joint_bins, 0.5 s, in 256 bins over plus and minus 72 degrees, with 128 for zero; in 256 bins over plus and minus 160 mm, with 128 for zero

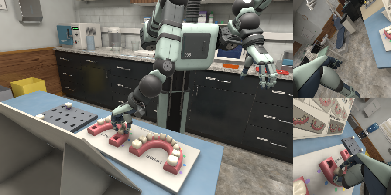R joints 123 -3 -12 104 26 -34 103, 414 -388 50, -1 -1 -100, -51 -86 1, 14, tips 12 21 104, 13 59 105, 6 37 53, -9 35 48. L joints 145 10 55 118 54 -2 12, 472 46 230, 0 0 -100, -100 0 0, 81, tips 13 10 103, 18 -89 104, 3 -89 105, -11 -90 102. Torso joints 756. Base. Camera 933 -408 395, -90 19 -39, 20 98 2

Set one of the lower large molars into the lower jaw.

128 128 128 128 128 128 128 73 128 127 128 128 129 128 128 128 133 128 127 132 128 128 128 128 128 128 128 255 128 128 128 128 128 128 128 128 128 128 128 128 128 128 128 128
